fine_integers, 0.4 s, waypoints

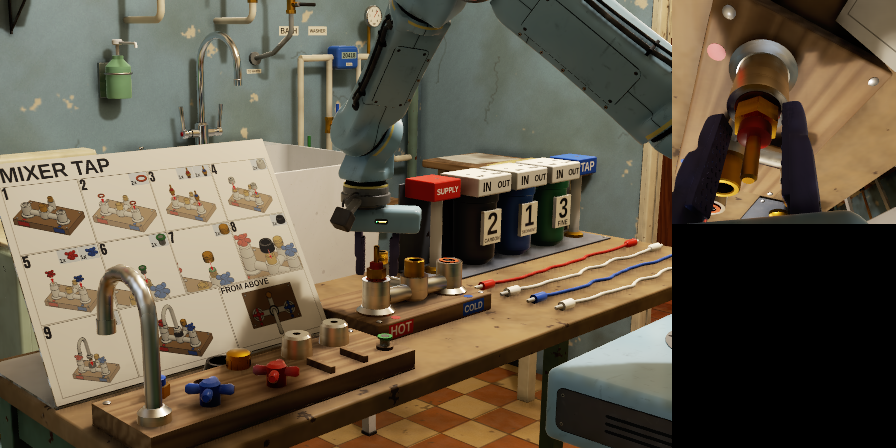R 561 91 69, 0 0 -100, 81 59 0, 35. Base. Camera -324 1041 399, 69 -69 -20, -71 -71 0
56071,9144,6915,-14208,-28012,-67,3515,0,0,0

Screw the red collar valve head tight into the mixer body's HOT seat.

55084,9440,6983,-4393,-31122,79,3514,-3,-9,0
